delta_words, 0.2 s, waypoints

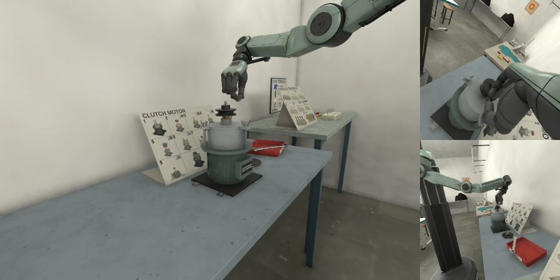R 100 41 770, -5 99 -9, -52 -10 -85, 4, tips 22 38 128, 25 69 130, 8 54 76, -14 52 67. Base. Camera 337, -1 24 97, 100 4 0

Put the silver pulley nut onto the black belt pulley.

R left 35 up 20 near 26 ccw 8 close 4t501505498i500497499m500500500r500500500 B500500500
